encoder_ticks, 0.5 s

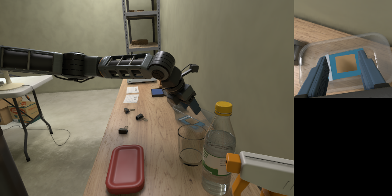R joints 69 75 74 56 143 77 -64, 313 -819 74, 29 -52 -80, -87 -49 0, 50. Torso joints 253. Camera -290 -642 361, 93 -2 -36, -4 -100 -5
2836,2906,2894,2686,3678,2924,1319,50,253

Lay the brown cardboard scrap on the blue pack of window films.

2724,2948,2957,3015,3724,3072,1165,70,252
